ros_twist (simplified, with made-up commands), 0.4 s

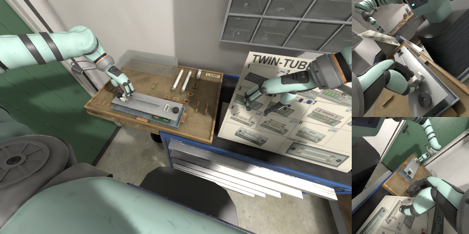R 359 -125 1144, 0 0 -100, 10 100 0, 32, tips 12 17 104, 20 62 105, 5 62 105. L 369 338 1050, -10 2 -99, 3 100 2, 8, tips 13 -28 105, 20 -49 105, 4 -49 104. Base. Head 18 52. Camera 104 24 1403, 52 19 -83, 31 -95 -3

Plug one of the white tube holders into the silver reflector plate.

right_twist: {linear: {x: 0.000, y: 0.000, z: 0.000}, angular: {x: 0.00, y: 0.00, z: 0.00}}
right_gripper: {position: 0.033}
right_thumb: {thumb_x: 0.000, thumb_y: 0.000, thumb_z: 0.000}
right_index: {index_x: 0.000, index_y: 0.000, index_z: 0.000}
right_middle: {middle_x: 0.000, middle_y: 0.000, middle_z: 0.000}
left_twist: {linear: {x: -0.001, y: 0.001, z: -0.019}, angular: {x: 0.00, y: 0.00, z: 0.00}}
left_gripper: {position: 0.000}
left_thumb: {thumb_x: 0.000, thumb_y: 0.000, thumb_z: 0.000}
left_index: {index_x: 0.000, index_y: 0.000, index_z: 0.000}
left_middle: {middle_x: 0.000, middle_y: 0.000, middle_z: 0.000}
cmd_vel: {linear: {x: 0.000, y: 0.000}, angular: {z: 0.000}}
head: {pan: 0.00, tilt: 0.00}
